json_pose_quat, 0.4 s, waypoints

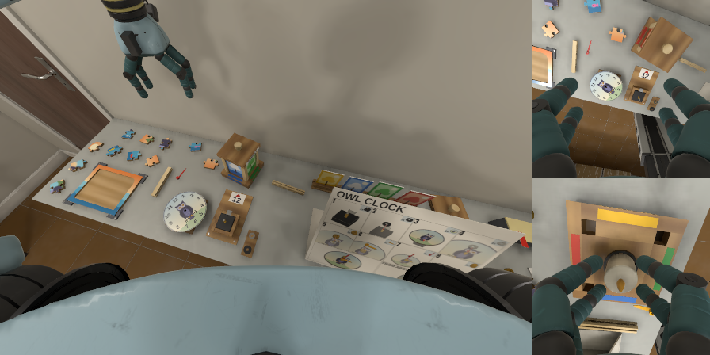R 28 -720 63, 0 1 -100, -98 18 0, 34, tips 19 -27 132, 19 24 131, -19 25 132, -19 -26 132. L 515 232 411, 0 0 -100, 0 -100 0, 89, tips 19 52 131, 19 -53 131, -19 -53 131, -19 53 131. Base. Head 0 60. Camera 118 -2 670, 50 0 -87, 0 -100 0
{"right": {"position": [0.028, -0.720, 0.063], "rotation": [0.004, -0.642, 0.767, 0.003], "gripper": 0.034, "thumb": [0.019, -0.027, 0.132], "index": [0.019, 0.024, 0.131], "middle": [-0.019, 0.025, 0.132], "ring": [-0.019, -0.026, 0.132]}, "left": {"position": [0.515, 0.232, 0.411], "rotation": [0.001, -1.000, 0.001, 0.001], "gripper": 0.089, "thumb": [0.019, 0.052, 0.131], "index": [0.019, -0.053, 0.131], "middle": [-0.019, -0.053, 0.131], "ring": [-0.019, 0.053, 0.131]}, "base": [0.000, 0.000, 0.000], "head": [-0.001, 1.049]}

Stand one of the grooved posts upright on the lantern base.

{"right": {"position": [0.028, -0.719, 0.092], "rotation": [0.003, -0.642, 0.767, 0.002], "gripper": 0.076, "thumb": [0.018, -0.046, 0.131], "index": [0.019, 0.046, 0.131], "middle": [-0.019, 0.045, 0.131], "ring": [-0.019, -0.045, 0.131]}, "left": {"position": [0.489, 0.280, 0.337], "rotation": [0.002, -1.000, 0.027, 0.001], "gripper": 0.056, "thumb": [0.019, 0.034, 0.131], "index": [0.019, -0.036, 0.131], "middle": [-0.019, -0.036, 0.131], "ring": [-0.019, 0.036, 0.131]}}
